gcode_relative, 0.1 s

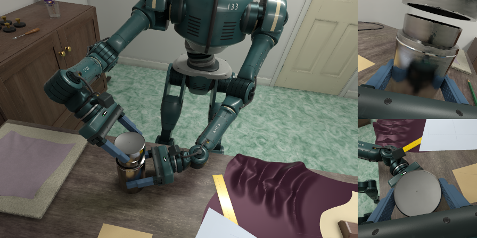R 610 -167 175, 6 72 -69, 100 -9 0, 79. L 614 -176 62, 37 -92 -10, -93 -37 1, 79. Camera 977 -31 613, -75 -4 -66, -13 99 9

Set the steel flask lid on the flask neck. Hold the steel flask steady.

T1 G91 G1 X0.0 Y-0.2 Z-2.5 A0.0 B0.0 C0.0 S69.0
T2 G91 G1 X0.0 Y0.0 Z0.0 A0.0 B0.0 C0.0 S68.9
